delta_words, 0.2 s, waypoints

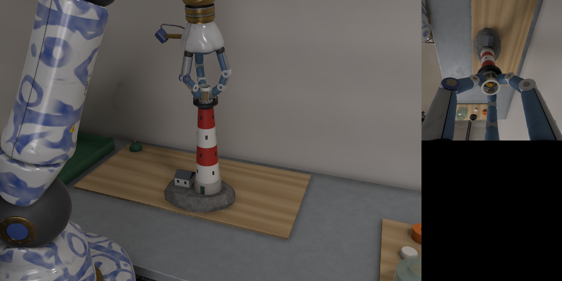R -19 279 832, 3 100 7, 73 -7 68, 25, tips 0 -22 145, 16 9 146, -18 11 146. Base. Camera 571, -1 44 90, 100 2 0

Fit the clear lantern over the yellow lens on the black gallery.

R down 8 close 1t500534478i463477466m538475465 B500500500
